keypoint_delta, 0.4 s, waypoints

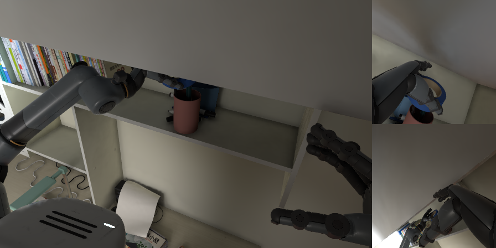R 150 219 228, -82 -2 58, 53 -41 74, 96, tips 17 -13 122, 29 106 124, 6 107 125, -18 107 121. L -8 279 677, 97 19 16, 5 49 -87, 96, tips 8 -3 125, 31 -127 112, 6 -137 115, -20 -122 115. Camera 496, 3 56 83, 100 -5 0

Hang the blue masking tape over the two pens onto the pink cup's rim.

R502500500499501499499501499 L506523518503475479503510495t498483502i500499500m500501500r502516507
